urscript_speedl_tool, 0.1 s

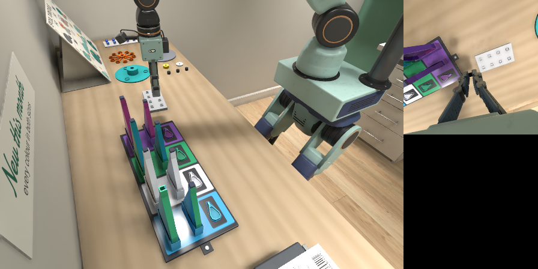R -141 429 672, -1 100 0, -25 0 97, 11. Base. Camera 543, 2 68 73, 100 -3 0

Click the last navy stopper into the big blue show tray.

speedl(in_tool([-0.005, -0.230, -0.139, 0.00, 0.00, 0.00]), a=5)
rq_move(239)
set_base([0.000, 0.000, 0.00])
